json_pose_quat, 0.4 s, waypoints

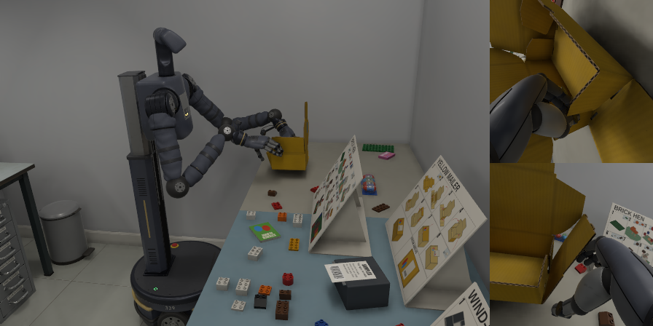R 506 -113 128, 49 22 -84, 86 -27 44, 83, tips 15 -2 125, 21 97 125, 4 95 125, -13 96 122, -27 96 107. L 625 120 55, 63 -5 -78, 6 100 -1, 0, tips 16 -44 122, 20 -57 125, 4 -53 123, -12 -49 120, -28 -53 109. Base. Camera 550 -1775 726, -9 93 -36, 100 8 -5
{"right": {"position": [0.506, -0.113, 0.128], "rotation": [0.073, 0.749, 0.601, 0.271], "gripper": 0.083, "thumb": [0.015, -0.002, 0.125], "index": [0.021, 0.097, 0.125], "middle": [0.004, 0.095, 0.125], "ring": [-0.013, 0.096, 0.122], "little": [-0.027, 0.096, 0.107]}, "left": {"position": [0.625, 0.120, 0.055], "rotation": [0.334, 0.028, 0.942, -0.015], "gripper": 0.000, "thumb": [0.016, -0.044, 0.122], "index": [0.020, -0.057, 0.125], "middle": [0.004, -0.053, 0.123], "ring": [-0.012, -0.049, 0.120], "little": [-0.028, -0.053, 0.109]}, "base": [0.000, 0.000, 0.000]}

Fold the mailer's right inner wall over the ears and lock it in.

{"right": {"position": [0.508, -0.090, 0.117], "rotation": [0.059, 0.734, 0.629, 0.251], "gripper": 0.085, "thumb": [0.015, -0.004, 0.125], "index": [0.022, 0.098, 0.125], "middle": [0.004, 0.097, 0.125], "ring": [-0.013, 0.098, 0.122], "little": [-0.027, 0.097, 0.106]}, "left": {"position": [0.624, 0.119, 0.043], "rotation": [0.325, 0.031, 0.945, -0.013], "thumb": [0.021, -0.078, 0.099], "index": [0.020, -0.034, 0.114], "middle": [0.004, -0.045, 0.120], "ring": [-0.012, -0.048, 0.120]}}
